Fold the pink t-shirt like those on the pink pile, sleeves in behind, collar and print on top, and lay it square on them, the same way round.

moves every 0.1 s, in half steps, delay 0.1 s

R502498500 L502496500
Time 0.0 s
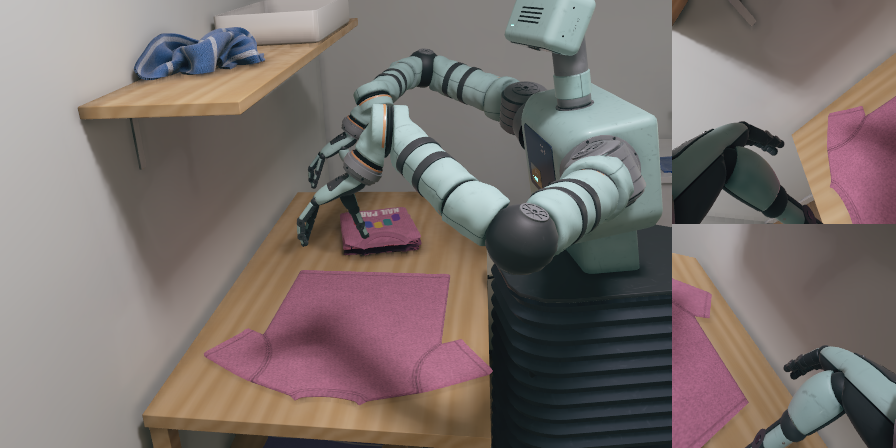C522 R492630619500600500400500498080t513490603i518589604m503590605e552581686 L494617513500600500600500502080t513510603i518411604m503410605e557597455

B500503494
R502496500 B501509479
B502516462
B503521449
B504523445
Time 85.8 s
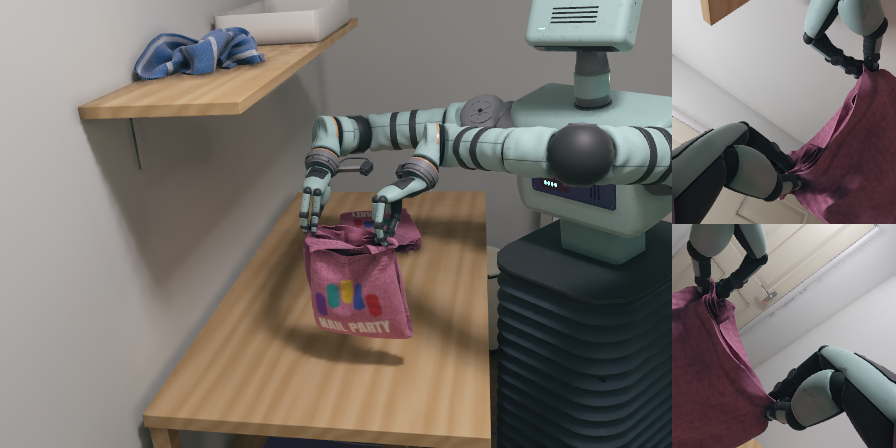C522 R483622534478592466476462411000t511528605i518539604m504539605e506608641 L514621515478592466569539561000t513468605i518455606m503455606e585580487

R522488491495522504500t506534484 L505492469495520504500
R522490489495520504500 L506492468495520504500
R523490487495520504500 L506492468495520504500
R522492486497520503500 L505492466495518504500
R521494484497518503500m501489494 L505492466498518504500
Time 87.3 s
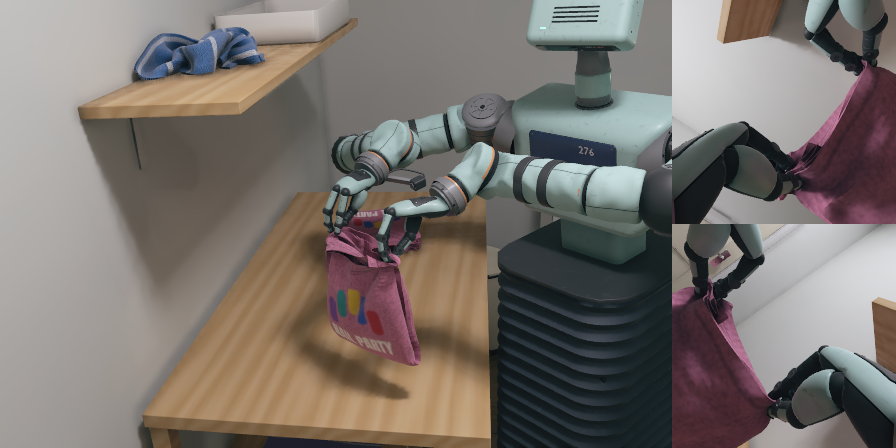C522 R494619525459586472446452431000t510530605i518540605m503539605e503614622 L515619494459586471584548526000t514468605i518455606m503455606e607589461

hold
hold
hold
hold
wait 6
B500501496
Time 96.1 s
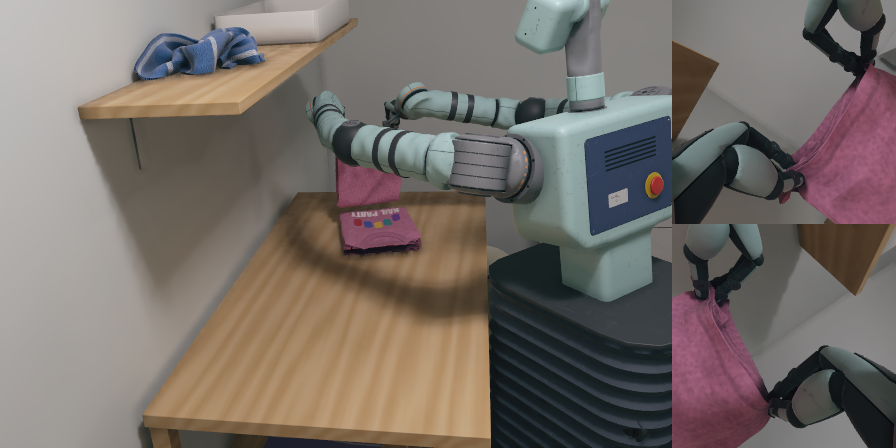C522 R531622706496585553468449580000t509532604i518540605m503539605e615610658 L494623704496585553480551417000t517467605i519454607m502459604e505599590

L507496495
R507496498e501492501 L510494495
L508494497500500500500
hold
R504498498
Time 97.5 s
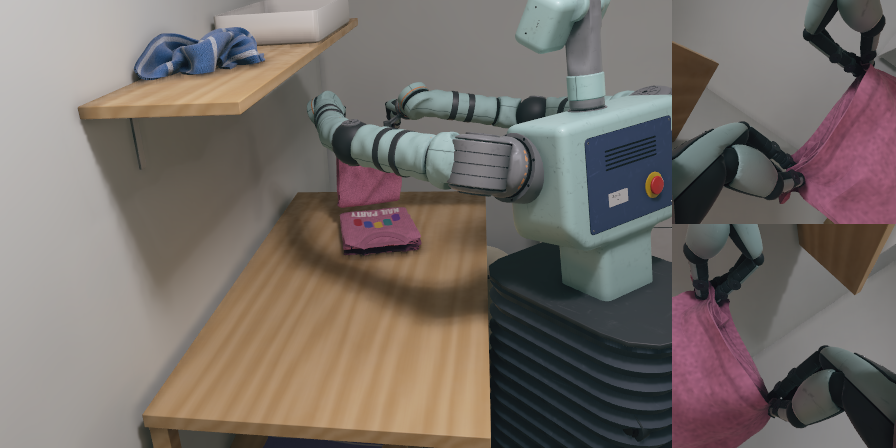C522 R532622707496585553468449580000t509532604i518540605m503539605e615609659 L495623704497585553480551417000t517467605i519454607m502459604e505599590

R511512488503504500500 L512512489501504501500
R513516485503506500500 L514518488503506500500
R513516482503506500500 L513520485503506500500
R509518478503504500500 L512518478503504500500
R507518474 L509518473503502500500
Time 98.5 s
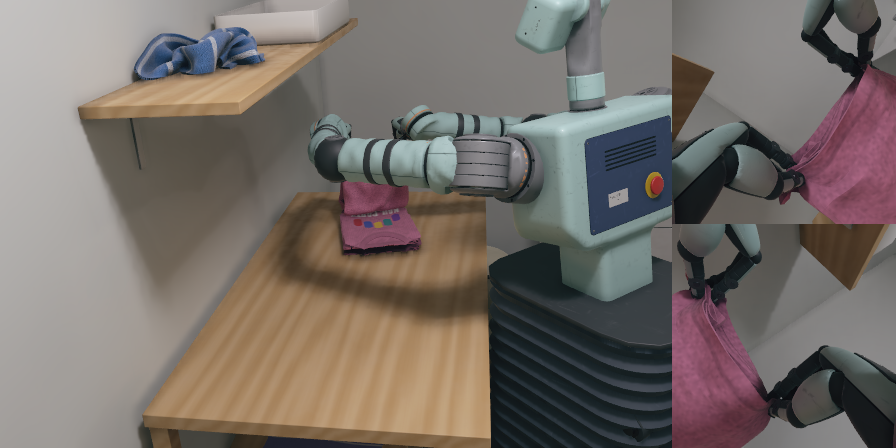C522 R535633696498582557472445579000t509532604i518540605m503539605e617621657 L498633694498582558476556420000t517467605i519454607m502459604e495603578

R506518457504500501500 L508516456506500500500e480492466
R506520457504498501500 L509518454504500501500e483484468
R506520457504498498500 L509518457504500501500e490474475
R506518460504500498500 L511516458e492466482
R506522460504500501500 L512520457503500500500e493474483
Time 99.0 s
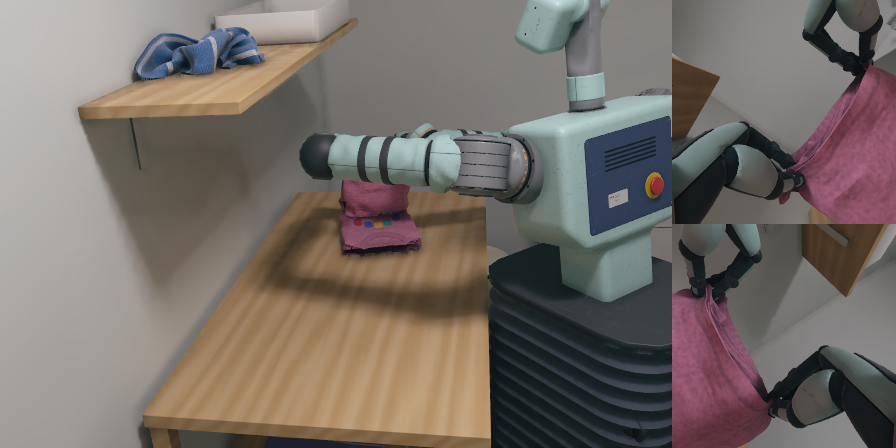C522 R535639684498579561471441576000t509532604i518540605m503539605e617628654 L498639683498579561477559423000t517467605i519454607m502459604e490597568

R505522462504500501500 L509522460503498500500
R505522467506500500500 L508522464503498500500
R504524469 L508524467503500500500
R504526471503498500500 L507522471504500501500
R504526474503498500500 L507522474
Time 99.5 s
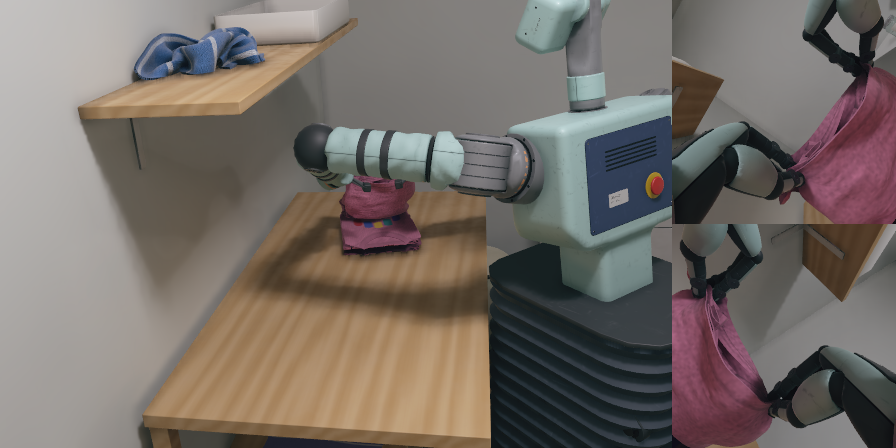C522 R536646674498577564471438573000t509532604i518540605m503539605e616635649 L499646672497577564478562425000t517467605i519454607m502459604e488593562

R505524477503498500500 L506524476503498500500
R505522480 L506522478
R505522483503500500500 L506520481503500500500
R503518484 L503516484
R504514487501500501500 L505514486501500501500
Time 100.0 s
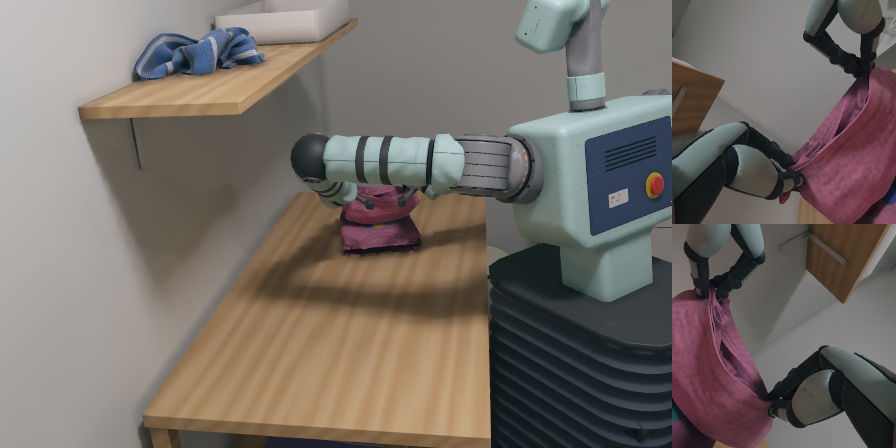C522 R537653669497575566470436571000t509532604i518540605m503539605e617640646 L500653666497575566478564426000t517467605i519454607m502459604e486597559

R504508493 L505506491
hold
hold
hold
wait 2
L501496501
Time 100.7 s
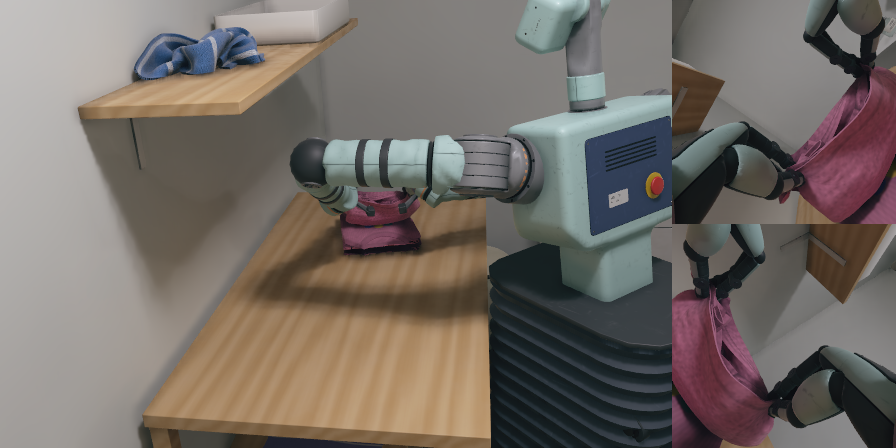C522 R537656667497575567470436570000t509532604i518540605m503539605e617642644 L500656665496574567478565427000t517467605i519454607m502459604e486598558

R501496501 L503496503
hold
hold
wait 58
R504502490501500501500 L502502491
R505508483503500500500 L503508484503500500500
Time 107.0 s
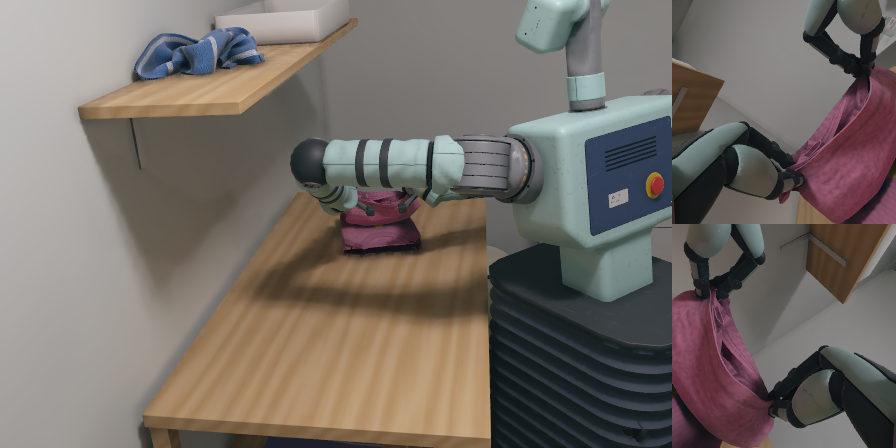C522 R536656667497575567470436570000t509532604i518540605m503539605e617642644 L500656665496574567478565427000t517467605i519454607m502459604e486598558

R503514479503500500500e495506493 L506514478
R503518476503500500500e495508490 L506518476503500500500
R504522474503500500500e496512483 L503520476504502501500
R504524474503502500500e496514480 L505522477504502501500
R506526476e498514482 L506526476
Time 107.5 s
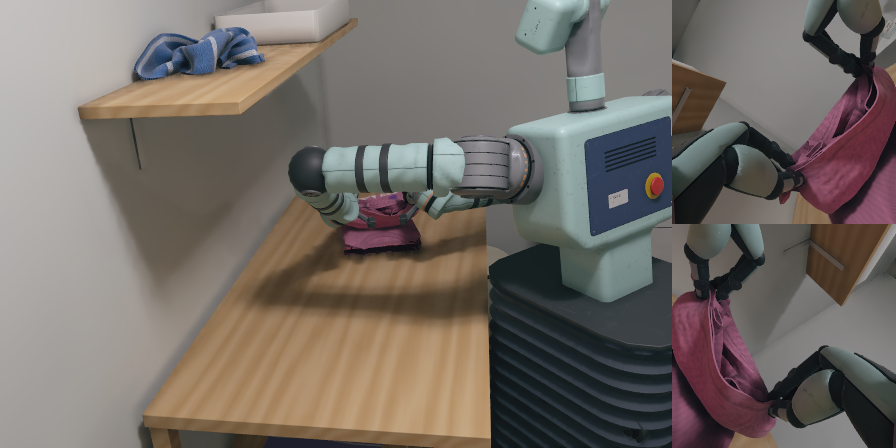C522 R537661662497573569470434569000t509532604i518540605m503539605e616645641 L500661660497573569478566429000t517467605i519454607m502459604e485602554

R505528477501500501500 L506528476503500500500
R505526480 L506524481
R505524483503500500500 L506524484
R505522486 L504520487
R505516488 L504516490501500501500
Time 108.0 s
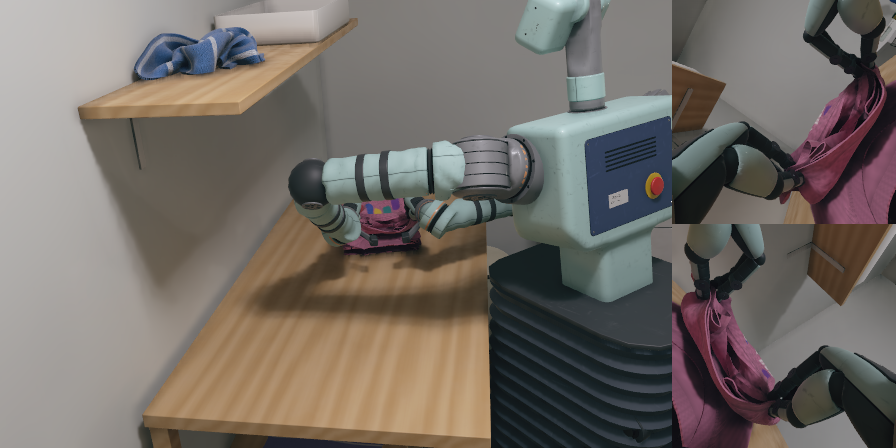C522 R537669656497571570471432567000t509532604i518540605m503539605e616649636 L501669654497571570478568430000t517467605i519454607m502459604e485607552

L504508493
R503500497
hold
hold
hold
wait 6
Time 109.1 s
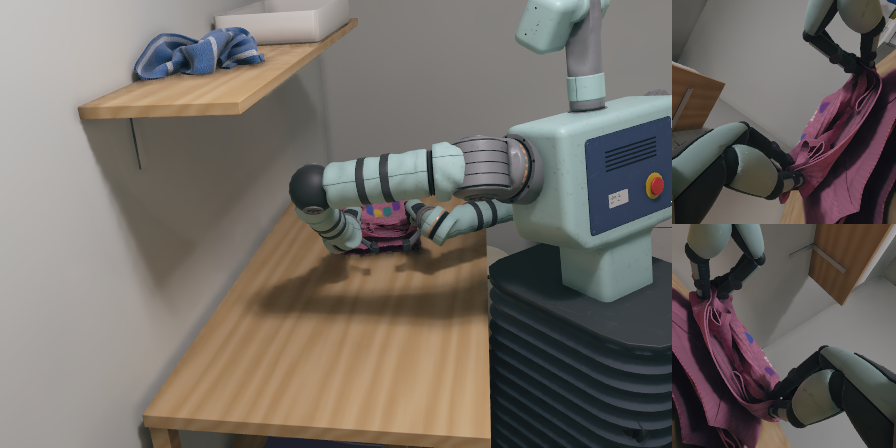C522 R538671654497571570470432567000t509532604i518540605m503539605e616650635 L501671653496571571478568430000t517467605i519454607m502459604e485609551

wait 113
R503500500 L501500499
R501504499499500501500 L501504499497500500500
R501506499497500500500 L503506497
R503506497497500500500 L503506497497500500500
R503506497497500500500 L501506499497500500500
R501506499497500500500 L501504499497500500500
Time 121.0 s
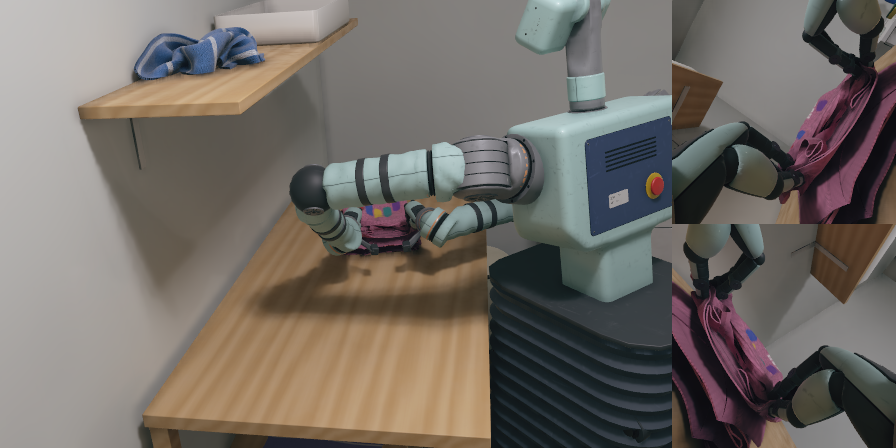C522 R537673654497572569471433568000t509532604i518540605m503539605e616651634 L501673652497572569478567429000t517467605i519454607m502459604e485609552

R501504499497500500500
hold
R503498500
L503498500
hold
Rt507530485
R503498497493500499500t506524489i498486493m501495496 L504496496493500499500t499477489i497519492m502504497
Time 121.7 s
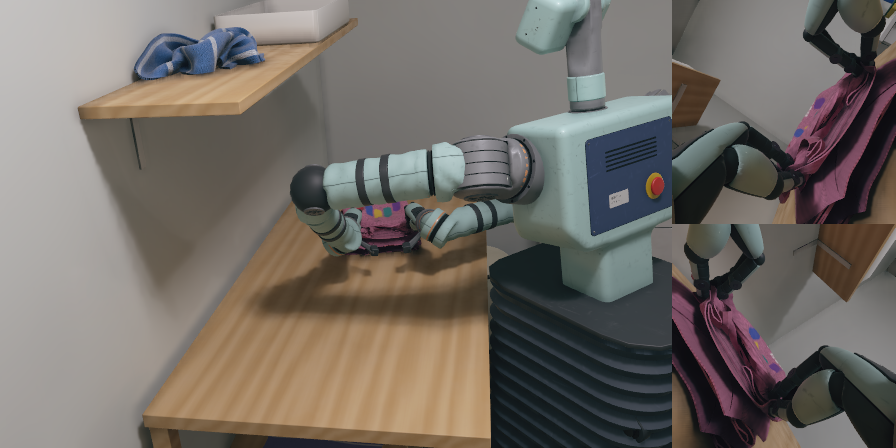C522 R537674654497573568471434569000t509532604i518540605m503539605e616651634 L501674652497573568478566428000t517467605i519454607m502459604e485610552

R503496494484500499500t504507497i500501499m500507500 L504496493484500499500t497494497i499503498m501495500
R502496491479500500500t504492500i500514501m500514500e500496506 L502496491479500500500t495509500i499491499m501486501
R504496490479500500500t504488500i500517500m500517500 L504496490479500500500t495512500i499487500m501486501
R502494491479500500500t503485501i499516499m501517500 L502494491479500500500t496514500i499489498m502486501
R502494491479500500500t501492501i499512499m501509501 L502492491479500500500t498508500i499494499m501493500
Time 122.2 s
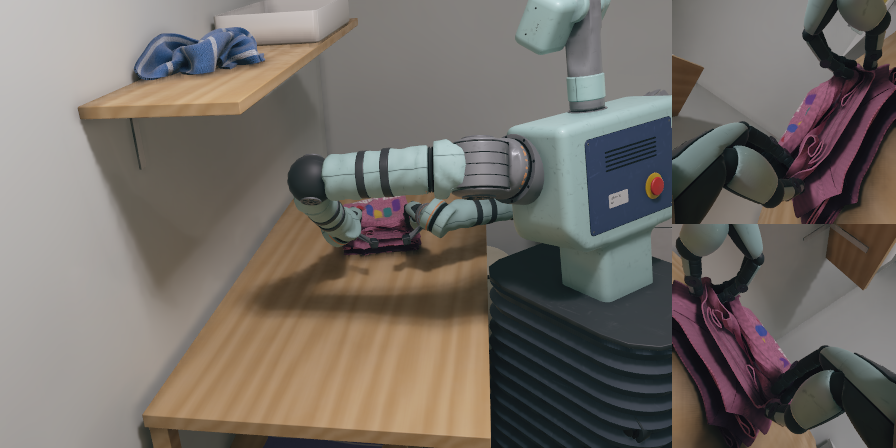C522 R537675652497583556470446579015t513526604i518553605m503553605e617651634 L501675650497583556478554419016t513474604i518444606m503446605e484604552

R504496490480500498500t500497501i500503500m501503501 L504494490479500500500t499506500i500499499m500498500
R504496490480500498500i500499500 L505494491480500498500i500501500m500501500
R502496491480500501500t500501500i500497501 L504494493479500500500t500501500
R504496493480500501500m500499500 L502496491479500500500t500499500m500501500
R504496496487500499500 L503496494487500499500
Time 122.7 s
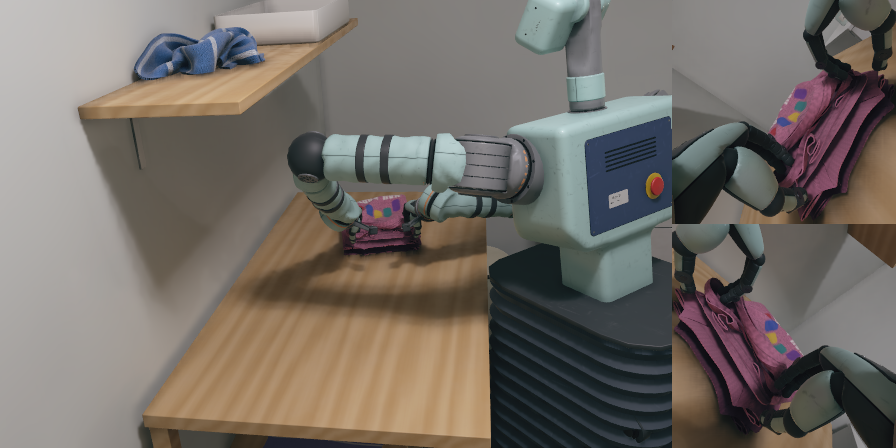C522 R538674649498592538470463588025t513520605i518559605m504558606e617652633 L501674647498592538479537410026t512481604i518442605m504442605e485595555

Ri500499500 L503494497494500500500
hold
R501496499500500500500
hold
R503498500
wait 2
